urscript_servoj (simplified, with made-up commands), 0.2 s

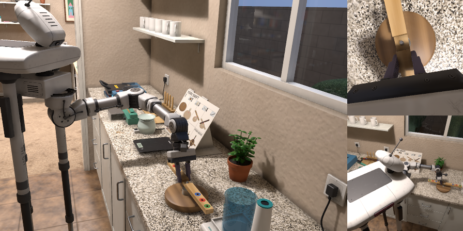R joints -47 97 95 93 79 62 10, 838 -59 961, 23 -32 -92, -81 -59 0, 29. Torso joints 671. Base. Camera 1065 -1170 1626, -23 92 -33, 96 26 4
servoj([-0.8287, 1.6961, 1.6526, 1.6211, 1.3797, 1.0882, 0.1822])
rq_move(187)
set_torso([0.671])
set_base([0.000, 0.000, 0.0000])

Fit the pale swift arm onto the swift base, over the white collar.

servoj([-0.8280, 1.6850, 1.6640, 1.6225, 1.3921, 1.0763, 0.1801])
rq_move(255)
set_base([0.000, 0.000, 0.0002])
